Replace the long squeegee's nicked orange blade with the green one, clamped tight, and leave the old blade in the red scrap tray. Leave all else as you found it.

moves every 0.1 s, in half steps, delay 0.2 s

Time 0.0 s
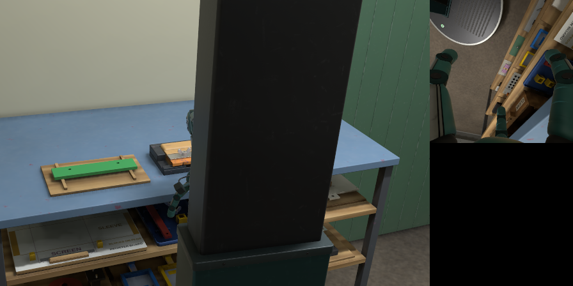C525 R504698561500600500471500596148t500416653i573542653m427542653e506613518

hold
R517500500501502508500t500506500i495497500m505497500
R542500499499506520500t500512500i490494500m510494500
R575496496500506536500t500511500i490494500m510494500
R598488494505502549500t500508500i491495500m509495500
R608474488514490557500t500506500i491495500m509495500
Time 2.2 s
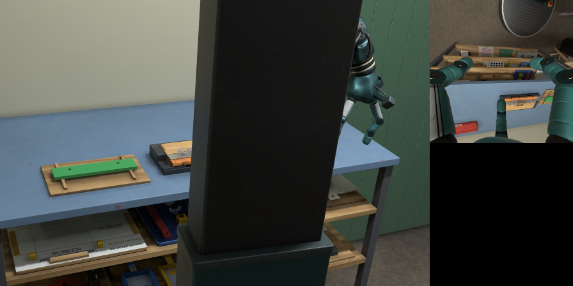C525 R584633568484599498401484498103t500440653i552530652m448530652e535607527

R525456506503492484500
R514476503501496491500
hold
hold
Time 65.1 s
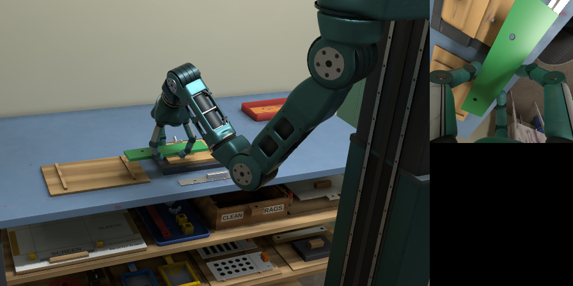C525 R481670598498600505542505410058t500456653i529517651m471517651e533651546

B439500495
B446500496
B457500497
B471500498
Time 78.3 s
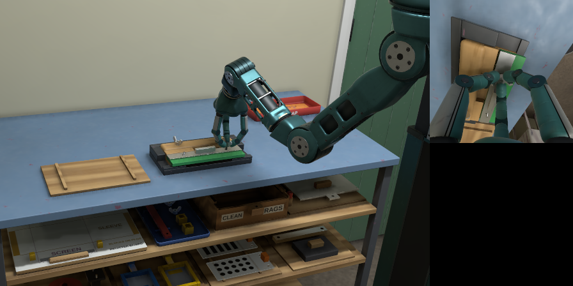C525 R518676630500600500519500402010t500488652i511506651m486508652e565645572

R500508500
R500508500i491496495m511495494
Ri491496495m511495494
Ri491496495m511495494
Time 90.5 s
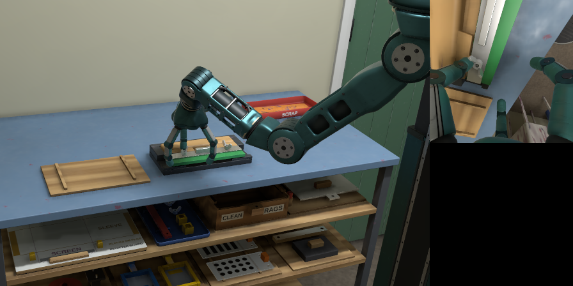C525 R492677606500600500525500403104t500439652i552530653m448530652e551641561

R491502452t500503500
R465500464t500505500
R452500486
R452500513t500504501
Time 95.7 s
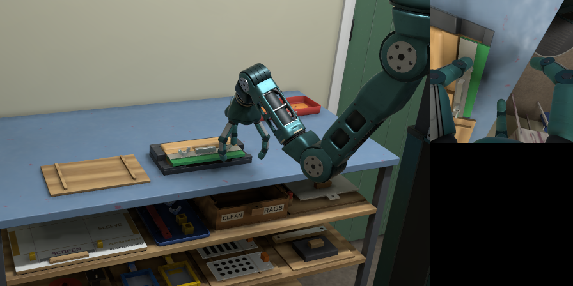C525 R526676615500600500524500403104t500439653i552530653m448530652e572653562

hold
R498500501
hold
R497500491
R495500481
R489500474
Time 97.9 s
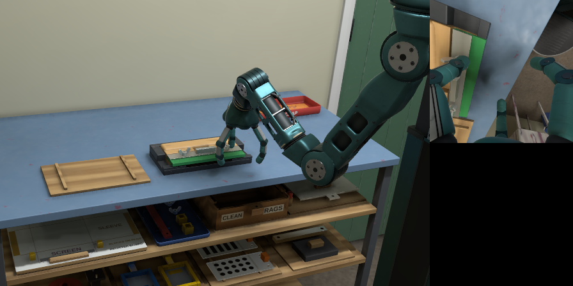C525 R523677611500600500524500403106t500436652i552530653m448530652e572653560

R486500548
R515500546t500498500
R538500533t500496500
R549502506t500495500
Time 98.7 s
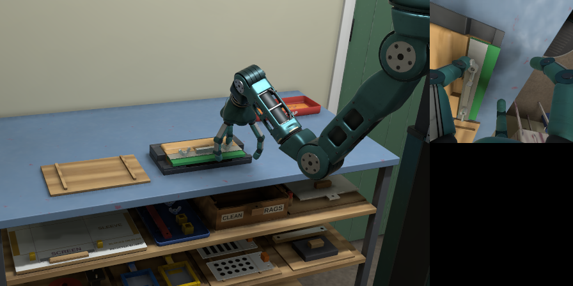C525 R523677619500600500524500403105t500438653i552530653m448530652e571652563

R456500473t500505500
R449500501t500505500
R456500527
R482500545
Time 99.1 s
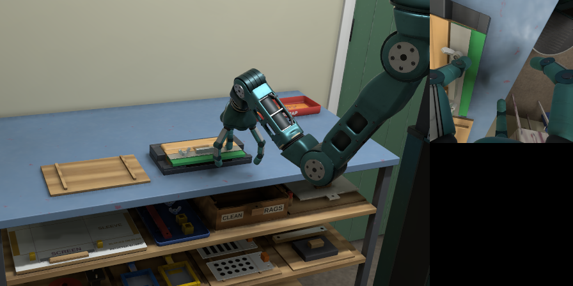C525 R521677610500600500524500403104t500439652i552530653m448530652e571653560

R507500549
R534500534t500497500
R548500514t500496500
R548500487t500496500
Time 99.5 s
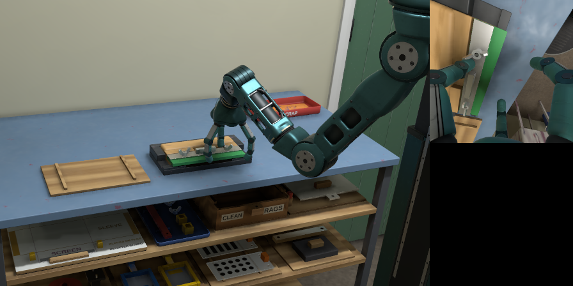C525 R517677617500600500524500403101t500444652i552530653m448530652e567650564

R536502465t500498500
R513502455t500501500
R491502458t500503500
R477500472t500505500
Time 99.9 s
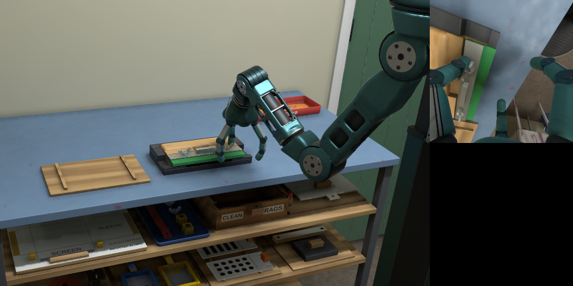C525 R524677618500600500524500403106t500437652i552530653m448530652e572653562

R470500481t500505500
R470500494t500504500
R473498501
R475498507
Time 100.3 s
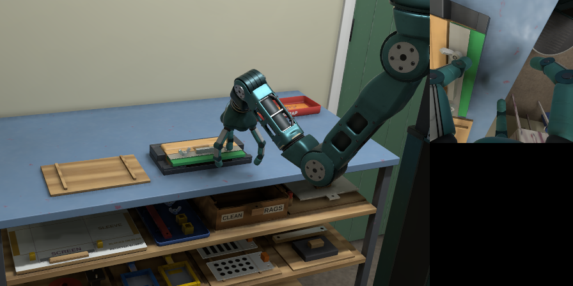C525 R522677610500600500524500403104t500440652i552530653m448530652e572653559

R478498510t500498500
R483500512t500496500
R487500516t500493500
R492500518t500491500
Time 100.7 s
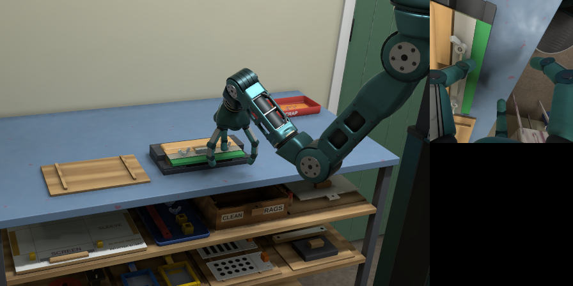C525 R518677611501600500523500403099t500446652i552530653m448530652e568652560

R495500517t500488500
R497500514t500486500
Rt500484500
Rt500482500
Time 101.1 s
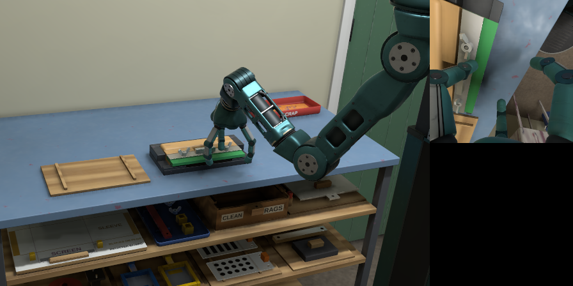C525 R516677612500600500524500403098t500449652i552530653m448530652e567651562

Rt500481500
Rt500480499
Rt500480498
Rt500479498
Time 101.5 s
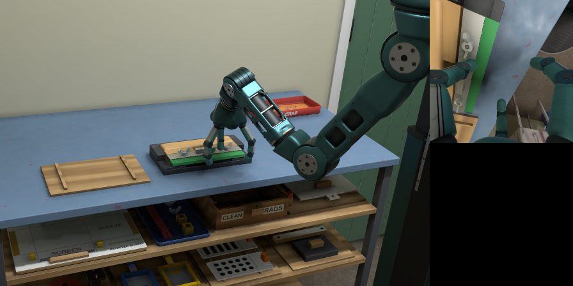C525 R516677612500600500524500403099t500446653i552530653m448530652e567651562

R502502510t500479497
R502502499t500478497
R503500490t500478497
R503500486
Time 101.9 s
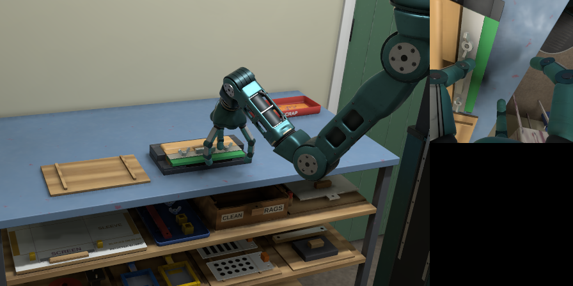C525 R516677612500600500525500403101t500444653i552530653m448530652e567651562

R502490487
R500468489t500490498
R499444492t500489498i505503500m494503500
R500430487t500489498i510506500m490506500
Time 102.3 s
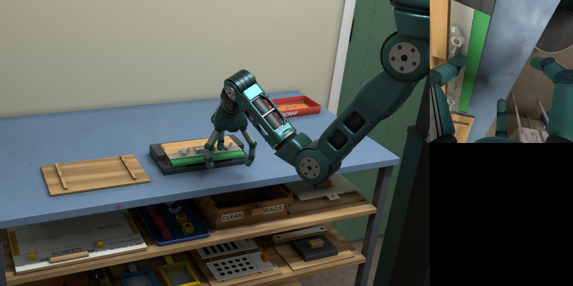C525 R517677608501600500524499403111t500429652i552530653m448530652e568652559

R502426482t500495501i514508500m486508500
R501428480t500496503i515509500m485509500
R500440483t500499503i511507500m488507500
R500456487
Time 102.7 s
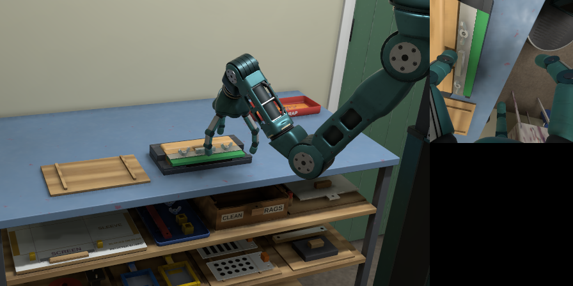C525 R517664606500600500524500403134t500416650i562536653m439535653e564649561

R499474492i502501500
R501488496
hold
hold
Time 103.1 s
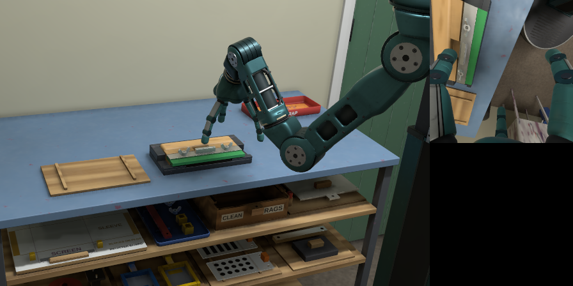C525 R517655603500600500524500403148t500415653i573542653m426542653e559646563

hold
hold
R501500502
hold
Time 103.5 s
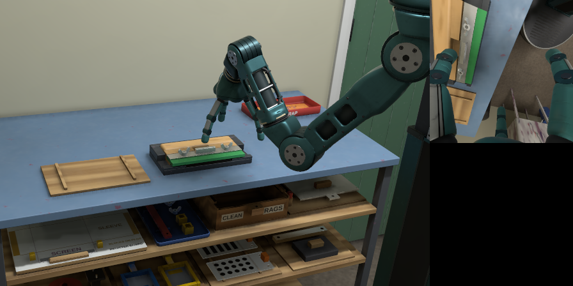C525 R517654602500600500524500403148t500415653i573542653m426542653e559646563

hold
hold
hold
hold
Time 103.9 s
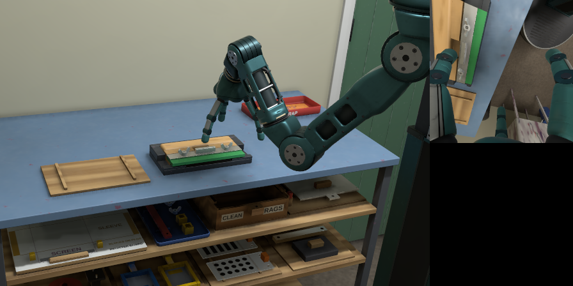C525 R517654603500600500524500403148t500415653i573542653m426542653e559646563

done
